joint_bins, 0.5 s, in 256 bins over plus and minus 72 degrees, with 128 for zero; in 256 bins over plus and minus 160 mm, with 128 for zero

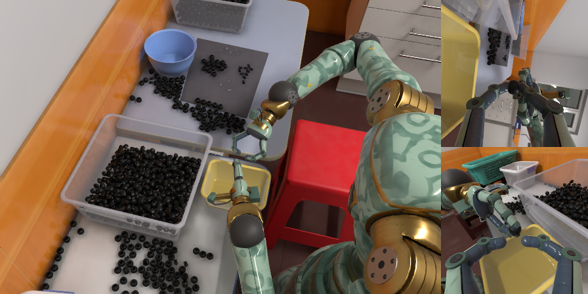R joints 33 75 -40 136 -78 23 -117, 347 -91 870, 37 86 -34, 89 -44 -13, 13, tips 0 -13 84, 0 11 84. L joints 35 33 -49 127 59 -33 170, 352 -73 864, 30 -94 -15, 8 -13 99, 6, tips 0 8 97, 0 -9 97. Torso joints 251. Camera 290 451 1604, 11 -60 -79, -97 -22 3

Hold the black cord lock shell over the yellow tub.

89 112 155 118 174 131 64 48 128 129 128 128 128 128 110 121 136 126 127 131 125 0 128 128 128 128 128 128 128
